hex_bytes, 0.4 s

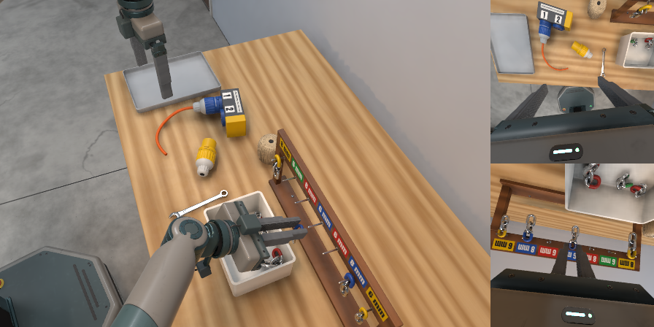R 111 715 380, 83 44 35, -40 2 92, 19. L -212 581 706, 0 100 0, 55 0 -84, 128. Camera 900, 0 79 61, 100 0 0

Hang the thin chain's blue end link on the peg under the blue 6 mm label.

7EA7EE81980F7C8831FFD8007FF800800800800000
